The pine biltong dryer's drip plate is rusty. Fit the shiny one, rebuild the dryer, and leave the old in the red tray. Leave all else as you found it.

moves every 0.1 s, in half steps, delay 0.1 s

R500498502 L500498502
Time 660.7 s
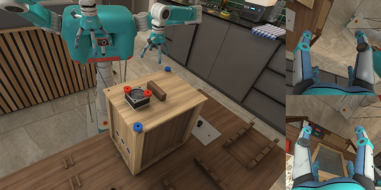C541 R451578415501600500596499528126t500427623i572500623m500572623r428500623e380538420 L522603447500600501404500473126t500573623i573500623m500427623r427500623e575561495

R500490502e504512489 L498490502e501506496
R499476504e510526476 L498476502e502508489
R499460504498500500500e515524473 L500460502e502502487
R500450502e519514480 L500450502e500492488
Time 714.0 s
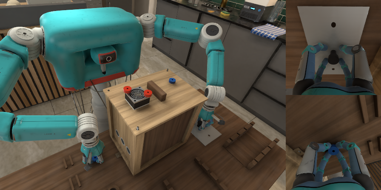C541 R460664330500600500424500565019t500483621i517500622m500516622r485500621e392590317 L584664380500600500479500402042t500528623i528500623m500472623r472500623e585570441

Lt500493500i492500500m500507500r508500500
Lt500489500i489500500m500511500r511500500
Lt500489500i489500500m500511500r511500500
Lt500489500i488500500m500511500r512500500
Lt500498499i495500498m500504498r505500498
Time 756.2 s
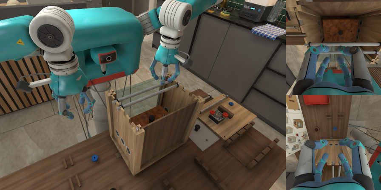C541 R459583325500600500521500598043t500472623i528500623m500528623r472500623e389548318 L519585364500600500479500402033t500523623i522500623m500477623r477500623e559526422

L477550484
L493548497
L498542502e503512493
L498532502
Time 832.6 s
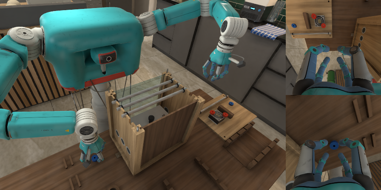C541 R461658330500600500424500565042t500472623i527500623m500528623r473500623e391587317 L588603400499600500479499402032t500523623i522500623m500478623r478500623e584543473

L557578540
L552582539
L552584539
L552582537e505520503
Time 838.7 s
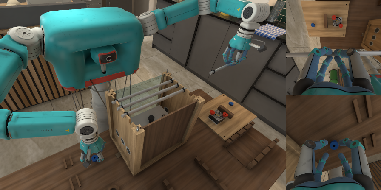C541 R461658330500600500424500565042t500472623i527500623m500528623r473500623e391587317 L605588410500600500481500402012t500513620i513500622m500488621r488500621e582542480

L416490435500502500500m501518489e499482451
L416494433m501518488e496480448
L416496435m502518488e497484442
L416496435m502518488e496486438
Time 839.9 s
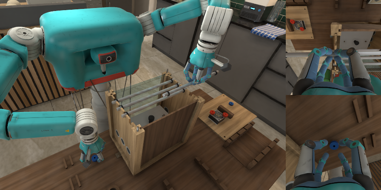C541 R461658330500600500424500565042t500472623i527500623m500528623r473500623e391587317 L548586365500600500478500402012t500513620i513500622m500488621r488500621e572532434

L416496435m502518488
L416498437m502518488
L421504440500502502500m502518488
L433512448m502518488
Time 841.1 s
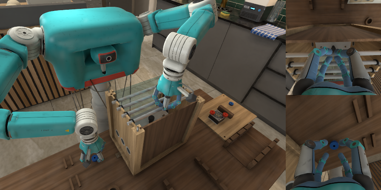C541 R461658330500600500424500565042t500472623i527500623m500528623r473500623e391587317 L524600346499600500478499403012t500513620i513500621m500488621r488500621e557537411

Lm503519489
L500498502m503519489
Lm503519488
Lt501492496m503519488
Lm503519488
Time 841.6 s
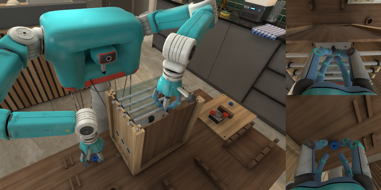C541 R461658330500600500424500565042t500472623i527500623m500528623r473500623e391587317 L524600346499600500478499403012t500513620i513500621m500488621r488500621e557538411

Lm503519488
Lt500494497i484500491m502514492r514500492
Lt500498499i494500497m501505497r505500497
Lt500501500i501500500m500499500r499500500
Lt500502500i502500500m500498500r498500500
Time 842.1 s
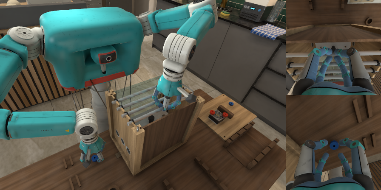C541 R461658330500600500424500565042t500472623i527500623m500528623r473500623e391587317 L524600346499600500478499403013t500513621i514500622m500487622r487500621e557538411

Lt500503500i503500500m500497500r497500500
Lt500504500i504500500m500496500r496500500
Lt500515502i515500501m500484501r484500501
Lt500517502i515500501m500482501r483500501
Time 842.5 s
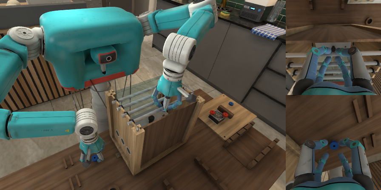C541 R461658330500600500424500565042t500472623i527500623m500528623r473500623e391587317 L525600346499600500478499403026t500520621i520500622m500481622r481500622e558538411

Lt500511502i511500501m500487501r488500501
Lm500495501
hold
Lm500501500
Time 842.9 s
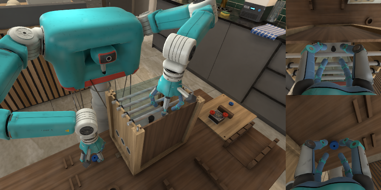C541 R461658330500600500424500565042t500472623i527500623m500528623r473500623e391587317 L525600346499600500478499403049t500531623i530500623m500469623r470500623e557538411

L498494502
L498476502
L503456504
L517446513
L537448523
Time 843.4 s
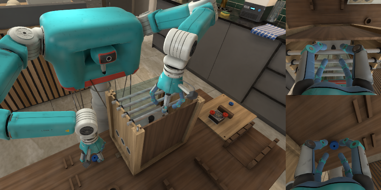C541 R461658330500600500424500565042t500472623i527500623m500528623r473500623e391587317 L525595346499600500478499403048t500531623i530500623m500469623r469500623e557536412

L563466539
L581486551
L588496556
L590496556502498498500
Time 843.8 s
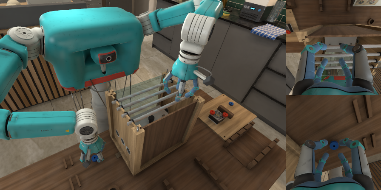C541 R461658330500600500424500565042t500472623i527500623m500528623r473500623e391587317 L540588355499600499478499403048t500531623i530500623m500469623r469500623e568534426

L588496556e538500568
L589496558e534500569
L590498556
L590502556
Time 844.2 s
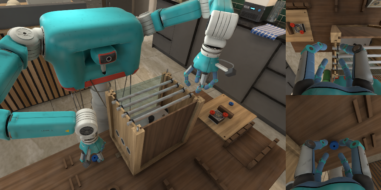C541 R461658330500600500424500565042t500472623i527500623m500528623r473500623e391587317 L557588366499600500478500402048t500531623i531500623m500469623r469500623e574534437

L590510554
L588518552
L585528551500498498500
L583538549
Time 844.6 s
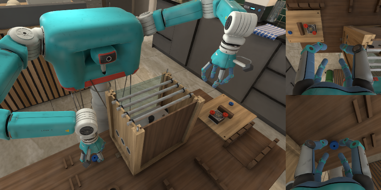C541 R461658330500600500424500565042t500472623i527500623m500528623r473500623e391587317 L580592378499600500479500402048t500531623i531500623m500469623r469500623e581539453

L580548546e514520538
L575556542
L570564537
L566572534
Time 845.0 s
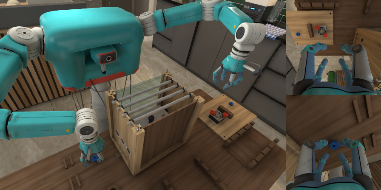C541 R461658330500600500424500565042t500472623i527500623m500528623r473500623e391587317 L597603388499600500479500402048t500531623i531500623m500469623r469500623e584545460

L561576531
L559578531
L559578529
L559580529
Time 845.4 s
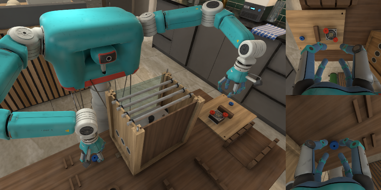C541 R461658330500600500424500565042t500472623i527500623m500528623r473500623e391587317 L611621395499600500479500402048t500531623i531500623m500469623r469500623e587553461

L559580529
L559580529500498500500
L550578525
L538574519e500540480
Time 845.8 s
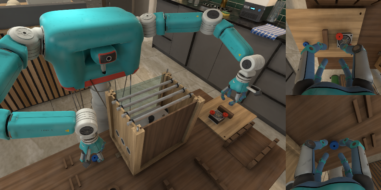C541 R461658330500600500424500565042t500472623i527500623m500528623r473500623e391587317 L623637400499600501479500402048t500531623i531500623m500469623r469500623e588560459

L523560512498500498500
L507542507
L501520504
L498504500
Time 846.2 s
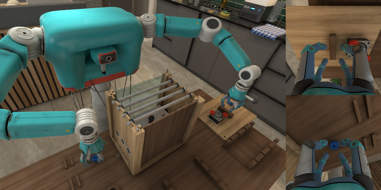C541 R461658330500600500424500565042t500472623i527500623m500528623r473500623e391587317 L628651403499600500480500402048t500531623i531500623m500469623r469500623e588568456

hold
hold
hold
L500496502
L500500502
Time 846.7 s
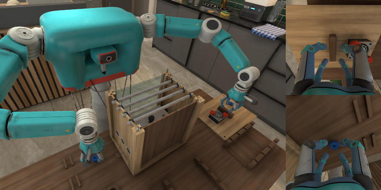C541 R461658330500600500424500565042t500472623i527500623m500528623r473500623e391587317 L628652402500600500480500402048t500531623i531500623m500469623r469500623e588568456

L500514502
L500530500
L500536502
L500534502
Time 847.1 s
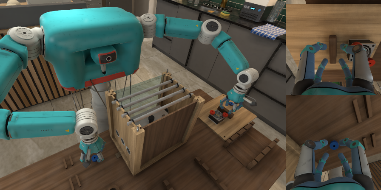C541 R461658330500600500424500565042t500472623i527500623m500528623r473500623e391587317 L629656402500600500480500402048t500531623i531500623m500469623r469500623e588572454

L498520502
hold
hold
hold
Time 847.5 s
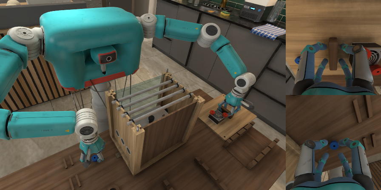C541 R461658330500600500424500565042t500472623i527500623m500528623r473500623e391587317 L628660403500600500480500402048t500531623i531500623m500469623r469500623e588573453

Lt500495500i496500500m500504500r503500501
Lt500488500i488500500m500512500r511500501
Lt500488500i488500500m500512500r512500500
Lt500496499i496500499m500504499r505500499
Lt500491495i486500493m500514493r513500493
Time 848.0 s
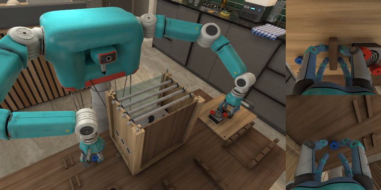C541 R461658330500600500424500565042t500472623i527500623m500528623r473500623e391587317 L628660403500600500480500402033t500522624i523500624m500477624r477500624e588573453

Lt500479487i470500481m500530481r529500482
L500496500t500470479i460500468m500540468r539500469
Li461500470m500538470r538500471
L500492500t500472481
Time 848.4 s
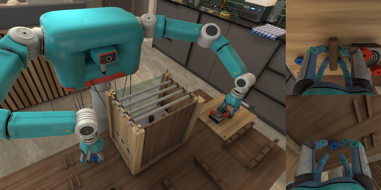C541 R461658330500600500424500565042t500472623i527500623m500528623r473500623e391587317 L629661403500600500480500402028t500520622i521500622m500479622r479500622e588574453

L500478500500500500500
L498462500
L498456502
L500458502
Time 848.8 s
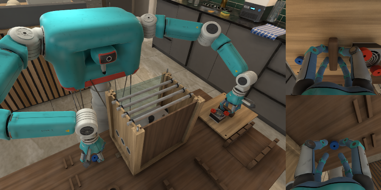C541 R461658330500600500424500565042t500472623i527500623m500528623r473500623e391587317 L628656402500600500479500402028t500520622i521500622m500479622r479500622e588572454

L498472500
L498486500
hold
hold
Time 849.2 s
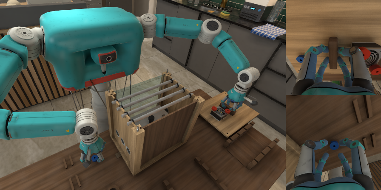C541 R461658330500600500424500565042t500472623i527500623m500528623r473500623e391587317 L629653403500600500480500402027t500519621i521500622m500479622r480500622e588569455

hold
hold
L498472502
L498446502
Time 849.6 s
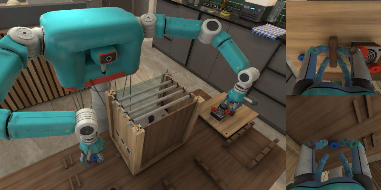C541 R461658330500600500424500565042t500472623i527500623m500528623r473500623e391587317 L629651403500600500480500402027t500519621i521500622m500479622r480500622e588568456

L498416500
L498398500
L498388500
L498386502
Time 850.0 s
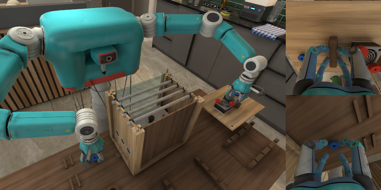C541 R461658330500600500424500565042t500472623i527500623m500528623r473500623e391587317 L629632403500600500480500402027t500519621i521500622m500479622r480500622e588559460

L498388502t500474482i461500469m501538469e492454510
L498388502e491458506
L498386500e490460500
L496386501e489460496
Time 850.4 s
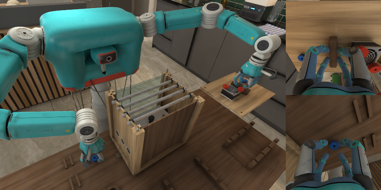C541 R461658330500600500424500565042t500472623i527500623m500528623r473500623e391587317 L629611403500600500480500402027t500519621i521500622m500479622r480500622e587552462

L485390497
L472394491
L449408481
L429426471
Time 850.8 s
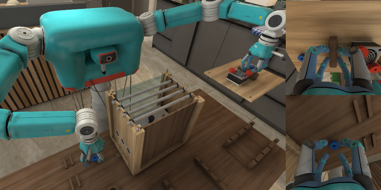C541 R461658330500600500424500565042t500472623i527500623m500528623r473500623e391587317 L623587400500600500480500402027t500519621i521500622m500479622r480500622e583542461

L412452464
L403472462t500474483m501539469
L401486460
L401492460500502500500m501539469e491482485
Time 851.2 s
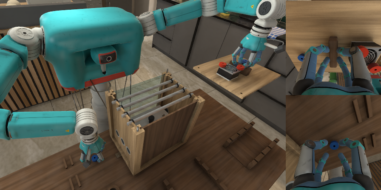C541 R461658330500600500424500565042t500472623i527500623m500528623r473500623e391587317 L603581392500600500480500402027t500519621i521500622m500479622r480500622e582538461

L398494459m501539469
L398492459500500500500m501539469
L401492460m501539469
L401494460m501539469
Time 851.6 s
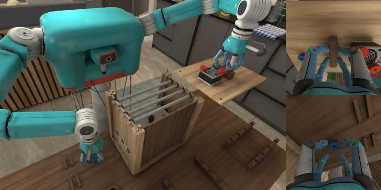C541 R461658330500600500424500565042t500472623i527500623m500528623r473500623e391587317 L583581384501600501480501402027t500519621i521500622m500479622r480500622e580535457

L398494459t500474484m501539469
L398494459502500502500m501539469e478480447
L401494460m502539469e473478444
L399492461m502539469e470480443
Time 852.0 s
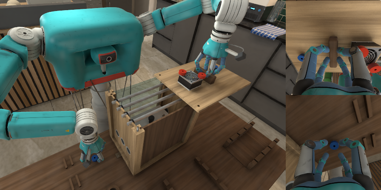C541 R461658330500600500424500565042t500472623i527500623m500528623r473500623e391587317 L559581374501600502480502402027t500519621i521500622m500479622r480500622e575531444

L399492461m502539469
L398494459m502539469
L401494460500500500500m502539469r537499472
L401492460i461499468m502539468r537499471
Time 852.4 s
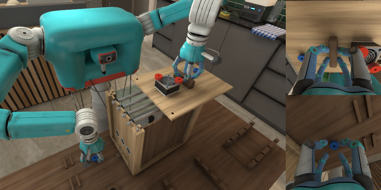C541 R461658330500600500424500565042t500472623i527500623m500528623r473500623e391587317 L537581365501600502480502402027t500519621i521500622m500479622r480500622e567528430

L403494462i461499468m502539468r537499471
L410496465500502500500m502539469r537499472
L436504476m502539469r537499472
L465514488i461499468m502539469r537499472e479500478
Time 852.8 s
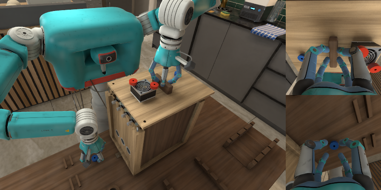C541 R461658330500600500424500565042t500472623i527500623m500528623r473500623e391587317 L518582357502600502480503402027t500519621i521500622m500479622r480500622e556527418

L489510498i461499468m502539469r537499472e492500491
L496498501i461499468m502539469r537499472e498500498
Li461499468m502539469r537499472
L498494502i461499468m502539469r537499472
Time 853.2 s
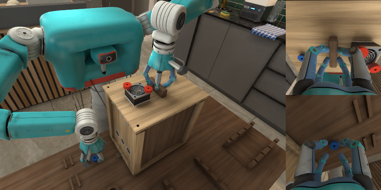C541 R461658330500600500424500565042t500472623i527500623m500528623r473500623e391587317 L517584356502600502480503402027t500519621i521500622m500479622r480500622e555527417

Li461499468m502539469r537499472
Li461499468m502539469r537499472
Li461499468m502539469r537499472
Li461499468m502539469r537499472
Li461499468m502539468r537499472
L501488504i461499468m502539468r537499472
L501482504i461499468m502539468r537499472
